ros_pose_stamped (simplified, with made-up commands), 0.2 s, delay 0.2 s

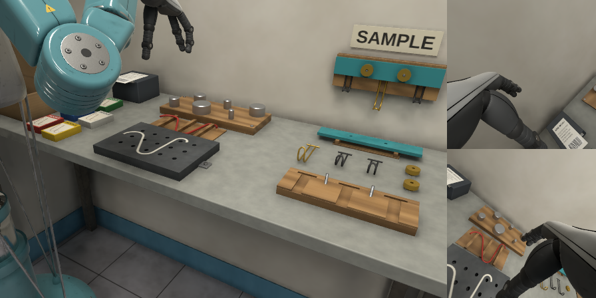R 358 -304 239, 0 0 -100, 100 0 0, 96, tips 15 -12 123, 21 106 124, 4 106 125. L 535 49 415, 0 0 -100, -100 0 0, 96, tips 15 12 123, 21 -106 124, 4 -106 125. Base. Camera -185 -851 384, 73 52 -45, 59 -81 2
right_pose: {position: {x: 0.3581, y: -0.3043, z: 0.2392}, orientation: {x: 0.707, y: 0.707, z: -0.002, w: 0.001}}
right_gripper: {position: 0.0960}
right_thumb: {thumb_x: 0.0150, thumb_y: -0.0120, thumb_z: 0.1231}
right_index: {index_x: 0.0212, index_y: 0.1056, index_z: 0.1243}
right_middle: {middle_x: 0.0040, middle_y: 0.1063, middle_z: 0.1253}
left_pose: {position: {x: 0.5351, y: 0.0491, z: 0.4149}, orientation: {x: 0.707, y: -0.707, z: 0.002, w: 0.001}}
left_gripper: {position: 0.0960}
left_thumb: {thumb_x: 0.0152, thumb_y: 0.0120, thumb_z: 0.1231}
left_index: {index_x: 0.0212, index_y: -0.1057, index_z: 0.1242}
left_middle: {middle_x: 0.0041, middle_y: -0.1062, middle_z: 0.1253}
base: {forward: 0.0000, left: 0.0000, turn_left: 0.000}

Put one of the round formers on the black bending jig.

right_pose: {position: {x: 0.3588, y: -0.3075, z: 0.2381}, orientation: {x: 0.707, y: 0.707, z: 0.000, w: 0.000}}
left_pose: {position: {x: 0.5358, y: 0.0450, z: 0.4145}, orientation: {x: 0.707, y: -0.707, z: 0.000, w: 0.000}}
base: {forward: -0.0023, left: 0.0036, turn_left: 0.011}
